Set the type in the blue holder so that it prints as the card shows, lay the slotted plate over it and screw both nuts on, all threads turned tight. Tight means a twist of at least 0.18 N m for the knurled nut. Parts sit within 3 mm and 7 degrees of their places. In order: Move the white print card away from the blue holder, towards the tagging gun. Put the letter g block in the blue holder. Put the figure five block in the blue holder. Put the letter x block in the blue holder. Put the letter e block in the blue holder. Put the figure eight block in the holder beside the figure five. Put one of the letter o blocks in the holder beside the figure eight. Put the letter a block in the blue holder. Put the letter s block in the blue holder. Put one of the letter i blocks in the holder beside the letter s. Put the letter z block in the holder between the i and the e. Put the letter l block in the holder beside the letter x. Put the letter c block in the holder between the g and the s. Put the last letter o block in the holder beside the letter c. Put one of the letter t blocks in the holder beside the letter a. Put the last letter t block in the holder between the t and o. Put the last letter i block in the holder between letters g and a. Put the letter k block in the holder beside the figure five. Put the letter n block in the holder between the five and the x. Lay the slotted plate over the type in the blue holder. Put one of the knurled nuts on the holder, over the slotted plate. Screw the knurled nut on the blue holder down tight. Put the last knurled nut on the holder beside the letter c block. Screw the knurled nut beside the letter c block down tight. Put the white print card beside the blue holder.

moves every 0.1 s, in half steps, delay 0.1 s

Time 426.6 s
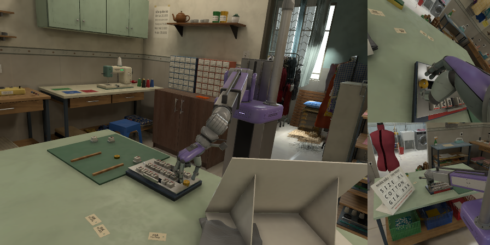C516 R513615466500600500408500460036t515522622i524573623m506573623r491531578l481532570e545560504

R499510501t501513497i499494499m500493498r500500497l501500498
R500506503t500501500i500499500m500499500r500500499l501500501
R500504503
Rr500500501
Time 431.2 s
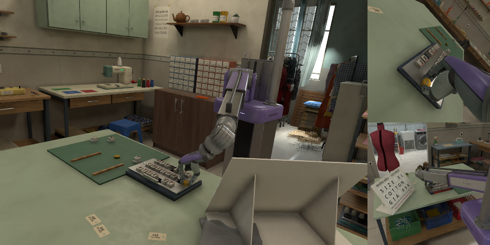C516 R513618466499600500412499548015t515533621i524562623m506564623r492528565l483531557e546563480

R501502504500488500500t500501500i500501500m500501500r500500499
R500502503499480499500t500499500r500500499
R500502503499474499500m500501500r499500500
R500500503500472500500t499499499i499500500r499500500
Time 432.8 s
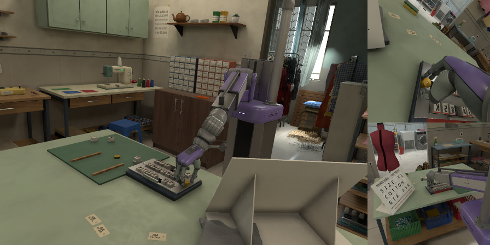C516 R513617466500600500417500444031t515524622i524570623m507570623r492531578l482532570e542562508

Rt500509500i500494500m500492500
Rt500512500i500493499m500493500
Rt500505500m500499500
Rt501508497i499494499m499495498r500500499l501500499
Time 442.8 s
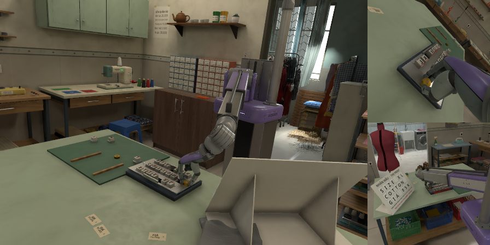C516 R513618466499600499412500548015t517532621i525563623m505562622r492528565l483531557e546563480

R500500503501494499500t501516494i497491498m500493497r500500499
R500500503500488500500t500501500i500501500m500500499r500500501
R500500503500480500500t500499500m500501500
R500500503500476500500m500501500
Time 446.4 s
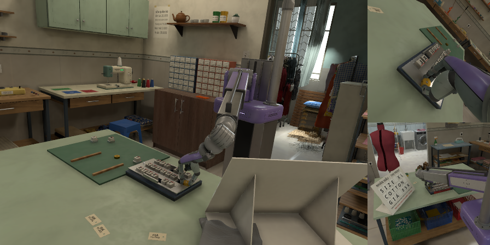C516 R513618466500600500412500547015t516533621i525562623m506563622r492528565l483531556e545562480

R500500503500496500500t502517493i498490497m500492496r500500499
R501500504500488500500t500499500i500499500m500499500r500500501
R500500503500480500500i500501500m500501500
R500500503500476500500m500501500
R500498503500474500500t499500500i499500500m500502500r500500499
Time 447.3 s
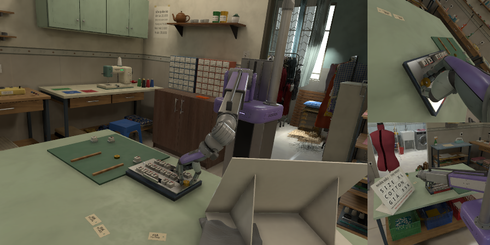C516 R513618466500600501401500516022t516529621i525566623m506566622r492528566l483531557e547562489

R500496503497414500500t499498501i499501500m500502501r500502506l499501509
R500498503499440501500m500498500r499502506l499501505
R500502503499470501500t500502500r500501506l500501503
R499502501499490499500r500501503l500501502
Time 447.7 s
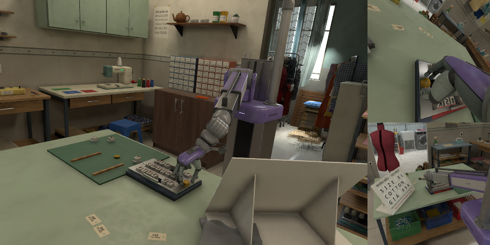C516 R513617466500600500408500461032t515524622i524571623m506572623r492530573l482531565e545562504

Rt500501500r500501503l500501505
hold
Ri500498500m500499500
Rt500504500i500495500m500496500
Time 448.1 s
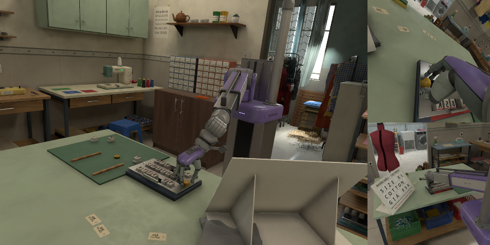C516 R513618466500600500410500457031t515524622i524570623m506570622r491531578l482532569e544562505

Rt500508500i500492500m500492500
Rt500511500i500495500m500490500
Rt500510500i500494499m500501500
Rt500504498i499496499m500497498r500500499
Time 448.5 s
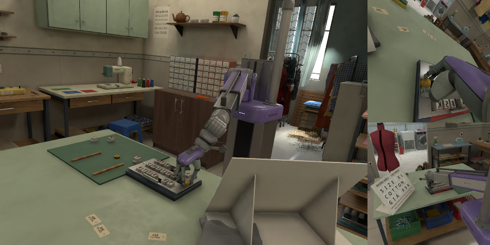C516 R513617466500600500410500457020t515530622i524564623m506565623r491532579l482532570e544562505

R500504503t502518492i498490497m499490495r500499496l501500498
Rt504529485i497483495m499482492l501499496
R500502503500504500500t504531484i497481494m499481492r500499496l502499496
R500500503500526500500t504531484m499481492r500499496l502499496
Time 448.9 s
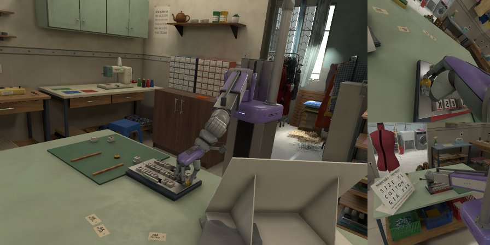C516 R513618466500600500410500457016t515532621i524562623m506565622r492531576l482532568e544562505

R500500503500550500500t504531484r500499496l501500496
R499500501500564500500i496481494r500499496l501499496
R499500501501566501500r500499496l501499496
R500500503501568501500m501484493r500499496l501500497
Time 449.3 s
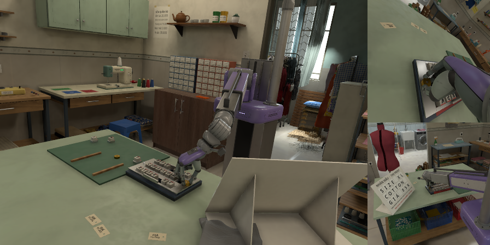C516 R513618466500600499401500485014t515533621i525562623m504563622r492530572l483531563e547562498

R500500503500568500500r500499496l500500498
R499500504501566499500r500499496l500501498
R499500504501562499500
R500500503501542499500r500500496l500501499
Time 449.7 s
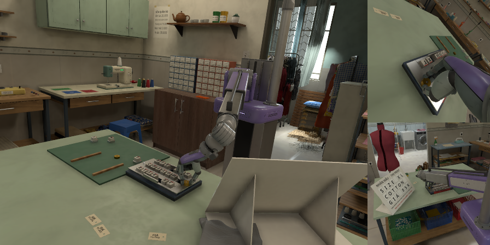C516 R513618466500600499405500531014t515533621i526562623m505562622r492529568l484530559e547562485

hold
hold
R499500504t505530485m501485493r500500497
hold
R499500504500498500500t502516494i497491498m500492497r500500499
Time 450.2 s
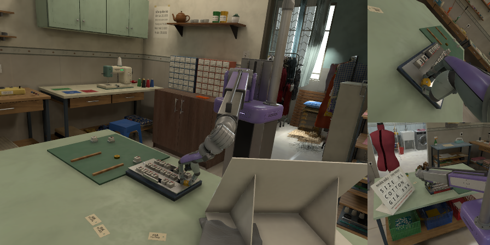C516 R513618466500600500412500548014t515533621i526561623m506562622r492528565l483531557e545563480

R500500503500492500500t499500500i499500500m499500500r500500501
R500500503500484500500i500501500
R500500503500478500500t500500499m499501500
R500500503500474500500i500501500m500501500
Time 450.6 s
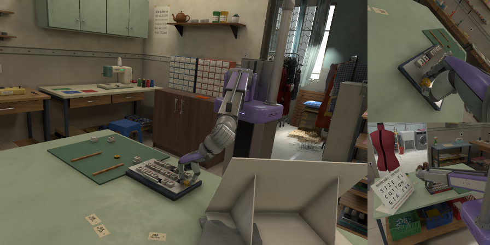C516 R513618466500600500409500540018t515530622i526563623m505563622r492528566l483531557e546562482

R500498503500474500500t500500499i500501500m500502500
R500496503500460500500t499496499i500507500m500507500
R499496501499436499500t499493500i500509499m501511500r500500503l499501504
R500496503499418499500t499494501i498506500l500500508
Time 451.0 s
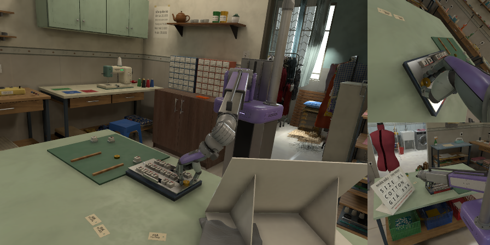C516 R513618466500600501401500516025t515528621i526567623m505568622r492528566l483531557e547562487

R500496503497410500500t500498501i498502500m501503501r499502508l500499508
R500498503499426501500i498499500m501498501r499502507l500501507
R500500503499456501500m501496501r499502505
R500502503497480500500t500502500i499498500m501500500r500501504l500502505
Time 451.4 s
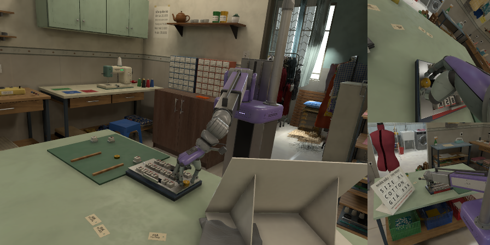C516 R513618466500600501408500462032t515524621i524571623m506572623r492530575l482531566e545562502

Rt501508499i499495500m500498499r500500501l500500502
Rt501515496i499492499m500495498r500499496l501499498
Rt501515496i499493499m500493498r500499496
Rt502520492i499489497m499489496r500499496l502500496
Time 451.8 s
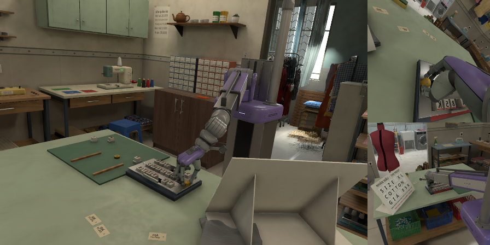C516 R513618466500600500410500457020t516532620i523566623m506568622r492530575l482531567e544562505

Rt503529487i498484495m499486495r500499496l502500496
R499500501500514500500t503529486i498483495r500499496
R499500501500540500500t504530485i498483495m500487495r500499496l501499496
R499500501500558500500t504530485m500486495r500499496l500499496
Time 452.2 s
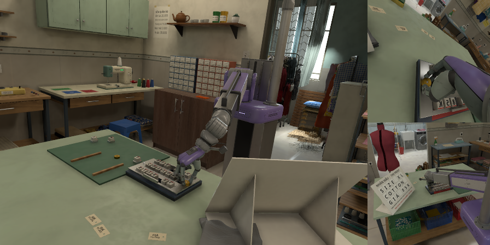C516 R513618466500600500407500463016t515533620i523564622m505565621r492529571l484531562e545562504

R499500501500566500500i498482495r500499496
R497500503500566500500m500486494r500499496l500500498
R497500503501566499500
R499500501501568499500r500500497l500501499
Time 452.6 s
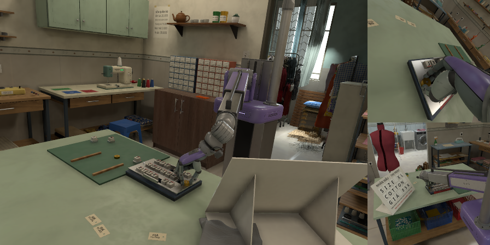C516 R513618466500600499400500508016t515533620i524563623m506564621r492528567l483530558e547562493

R499500501501568499500
R499500504501552501500
R499500504501528501500t506531484r500501498l501500500
hold
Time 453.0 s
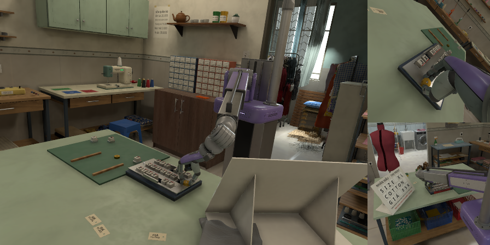C516 R513618466499600499411500546016t515533620i525563623m506564621r492528565l483531557e546563481

hold
R499500504501496499500t504524489i497488496m499490496
R499500504501488499500t501509497i499496499m500497499
R499500504500480500500t499500500i500501500m500501500r500499500
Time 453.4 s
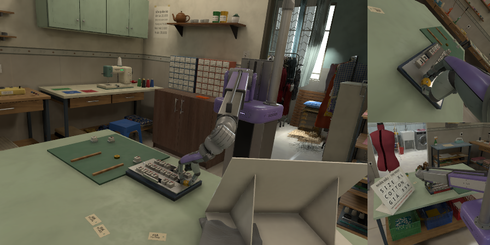C516 R513618466500600500411500546016t516533621i524563623m506564621r492529565l483531557e546563480

R499500504500476500500t499499500r500499500
R500498503500474500500m500501500r499500500
R499496501500470500500t499500499i500501500m500501500r500501500
R500496503500448500500t499499499i500503500m500503500
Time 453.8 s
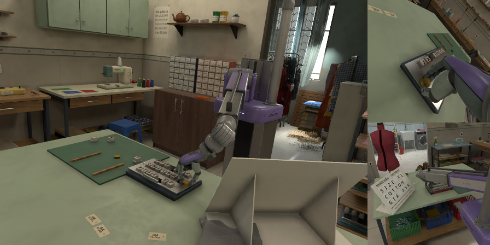C516 R513618466500600500404500529021t516530621i525565623m506566622r492528566l483531557e547563485

R500496503499424499500t499497499i500504500m500504500r500500499
R500496503497412500500m500503500
R500496503497414500500m501500500
R500498503499440501500t500498501m500500501r499501505l499500502
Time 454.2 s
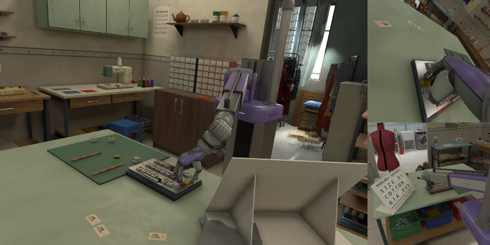C516 R513618466500600500403500477027t515527620i525569623m506570622r492528565l483531557e546562497

R500500503499470501500r499501506l499500509
Ri499501500l499500507
R500500503499498499500t500499501r500502508l500502511
Rt500504500i499498500m500499500r500502505l500501507
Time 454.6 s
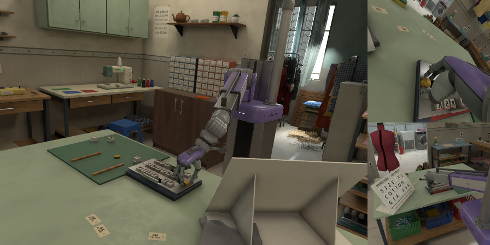C516 R513618466499600500409500458028t515526621i524570623m506569622r491529572l482531564e544562504

Rt501513497i499492499m500494498r500501500l501501502
Rt503525491i498486497m500487496r500499496l501500497
Rt504531485i498482495m499483493
Rr500499496l501499496
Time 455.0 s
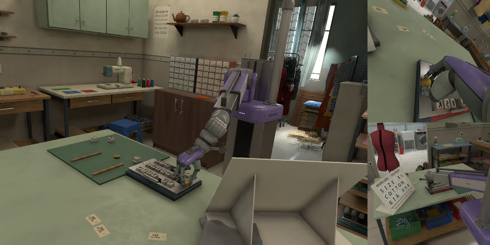C516 R513618466500600500409500457017t516533620i523564622m506565621r492530574l483532566e544562505

R499500501500514500500t503529486m499484494r500499496l501500496
R499500501500538500500r500499496l501500496
R499500501500558500500i498484495r500499496l501500496
R499500501500566500500t504529485m501486494r500499496l501500496
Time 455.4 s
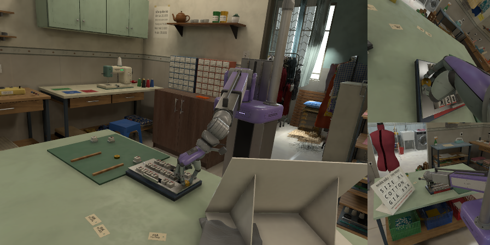C516 R513618466500600500404500474015t515533620i524564622m504564621r492529570l483531561e545562502

R499500501500566500500r500499496
R499500501500566500500r500500496l500500498
R499500501501566499500
R499500501501568499500
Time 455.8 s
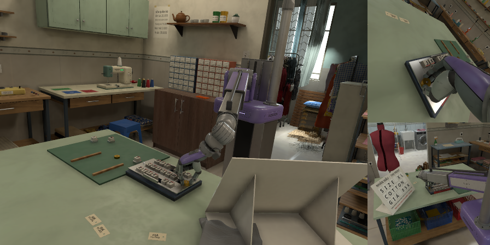C516 R513618466500600499402500520015t515533620i525563622m506564622r492528566l483531557e547563490

R499500501500552500500t505530485i496485495r500500497
R499500504500526500500
hold
R499500504501502499500
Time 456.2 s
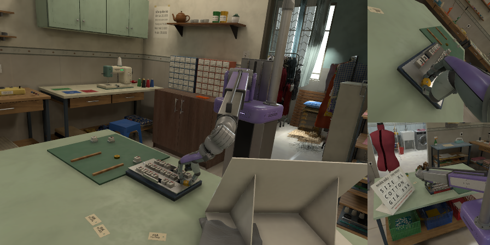C516 R513618466500600499412500547015t515533620i525563622m506563621r492528564l483531556e546563480

hold
hold
R499500504500494500500t504523490i497488497m500489496
R499500504500488500500t501508497i499496499m500496499r500500499
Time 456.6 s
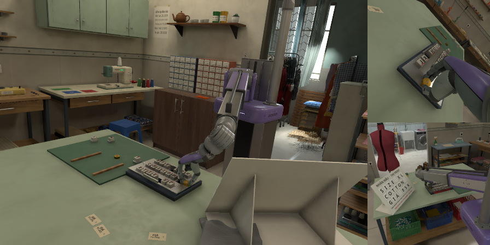C516 R513618466500600500412500547015t515533620i524563622m506564622r492528564l483531556e545563480

R499500504500480500500t499500500i501500500m500501500r500500501
R500500503500476500500t499500500i500500499r499500500
R500498503500474500500t499500500i500501500m500502500r500500499
R500494503500470500500t499500499r500500499
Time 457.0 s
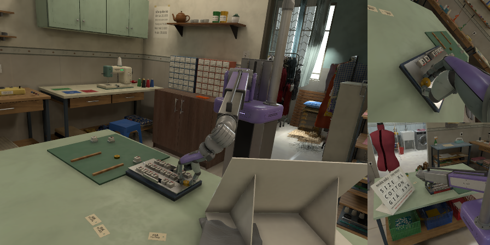C516 R513618466500600500406500534019t515530621i525564622m506565622r492528565l483531557e546563483

R499494501499448499500t499498499i500503500m500503500
R500496503497424500500t499497499i500503500m500504500
R501496504499412501500m500503500
R500496503499414501500i499500500m501500500
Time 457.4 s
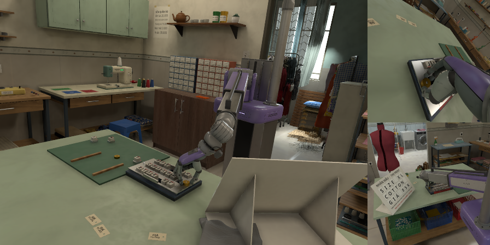C516 R513618466500600500400500493025t515528620i525567622m506569622r492528565l483531557e547562493

R499500501499440501500t500497501i499500500m500499500r500501505l500500502
R500502503497470500500i499501501m500500501l500500509
Rt501499502m500501501l499500506
R500500503499496499500t501499502r499502507l500500506
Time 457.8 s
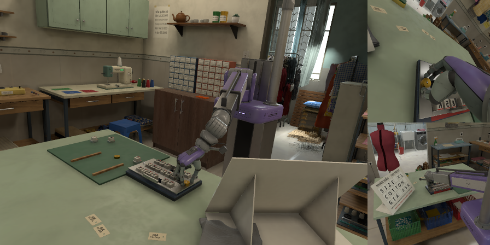C516 R513618466500600500409500458028t515526621i524568623m506568622r492529569l483531561e544562504

Rt501502500m501500500r499502507l500502508
R499502501500500500500t501509498i499494499m500495499r499501504l500501505
Rt502520493i499488497m499489496r500500498l501500500
Rt504530487i498482495m499483494r500499496l501499496
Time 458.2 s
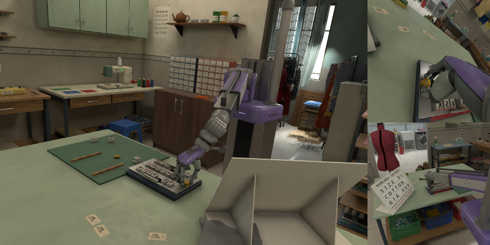C516 R513618466500600500410500457021t515530620i523566623m506566622r491531576l482532568e544562505

Rt504530486i498484495m499484494r500499496
R500498503500506500500t504530486r500499496l501500496
R500500503500526500500t504530485i498484495m500484493r500499496l501500496
R499500501500550500500m500484493r500499496l501500496
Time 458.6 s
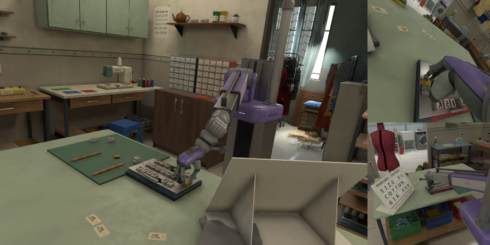C516 R513618466500600500408500460016t515533620i524563622m505564622r492530572l483531563e544562504

R499500501500564500500r500499496l501500496
R499500501500566500500t504530485r500499496
R499500501500566500500r500500496l500500498
R497500503500568500500
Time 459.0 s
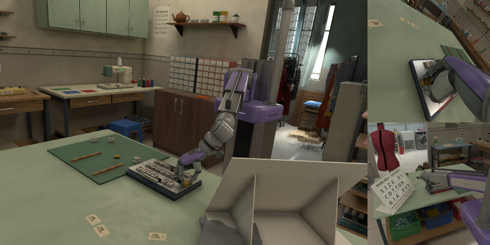C516 R513618466500600500400500502015t513533620i525562622m506564622r492528567l484531558e547562495

R499500504500568500500t508530485r500500497
R499500504501562499500
R499500504501540499500
hold
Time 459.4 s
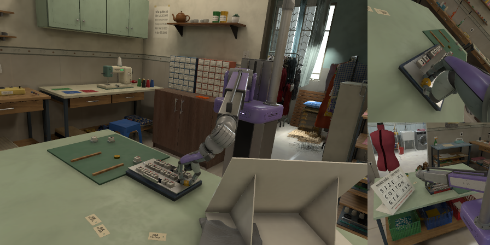C516 R513618466500600500411500545015t513533620i526562622m506564622r492528565l483531557e546563482

R499500504500504500500t509530484i495485495r500501498
hold
hold
R500500506500496500500t504517494i499491498m500492497r500500499
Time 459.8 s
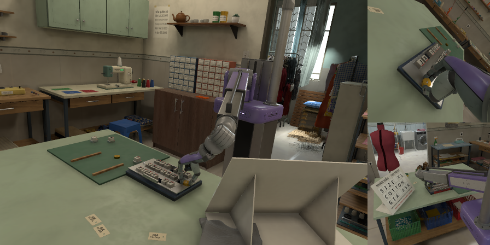C516 R513618466499600500412499547015t514533620i524563622m506563622r492529565l483531557e546563480

R499500504500488500500t499500500i501499500m500501500r500499500
R499500504500480500500i501499500
R499500504500476500500t498500500i500500499m500501500
R500496503500474500500t499500499i500501499m500501500
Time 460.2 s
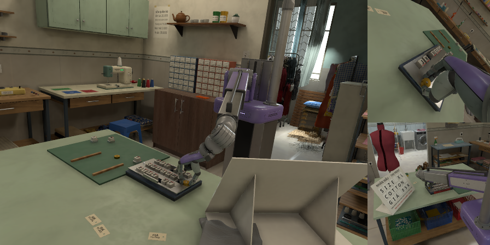C516 R513618466499600500408499538019t515530621i525564623m505564622r492528565l483531557e546563482

R500494503499470499500i500501500m500502500
R500496503499448499500t498497499i500504500m500505500
R500496503500424500500
R500496503500412500500i500502500m500502500
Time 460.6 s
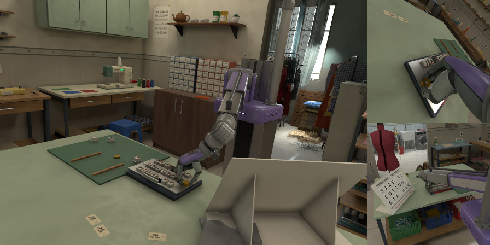C516 R513618466500600500400500509025t513528620i525567622m505568622r492528565l483531557e547562489

R500496503499414501500t501497500r500500503l500500504
R500498503497440500500t502498501i499501501m501500501r499502506l500500508
R500502503497470500500r499502507l500500506
Rt501500501i499502500r499501505l500500506
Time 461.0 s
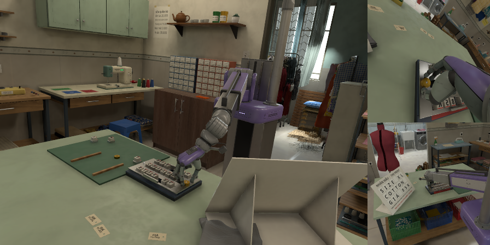C516 R513618466500600500409500460029t514525621i525568623m506569622r492529570l483530562e545562503

R500500503500498500500r500500504l500502507
Rt500500501r500501503
Rt500502501i500496500m500497500r500502504l500502505
Rt500505501i500492500m500494500
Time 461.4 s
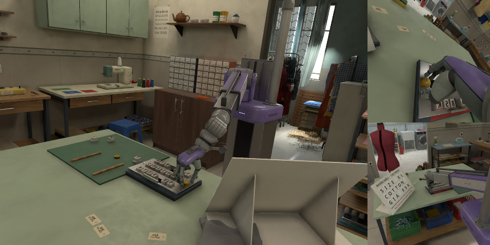C516 R513618466500600500410500457029t515525621i524570623m506569623r492530576l482532568e544562505

Rt500508500i500490499m500491500
Rt500511500i500496500m500501500l500500501
Rt501512496i498495499m500494497r500499498l500500499
Rt503523490i497489497m499488494r500499496l501499496
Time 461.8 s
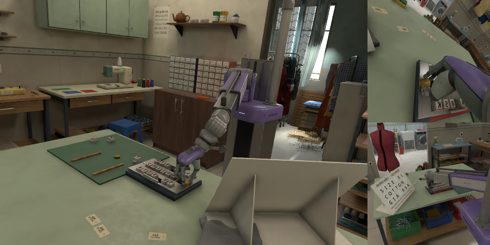C516 R513617466500600500410500457020t515530623i525564623m506566623r492532579l482532570e544562505

Rt505531483i497482494m499481491
Rr500499496l502499496
R500500503500514500500t505532484i497481494m499481492r500499496l502500496
R500500503500538500500r500499496l501500496
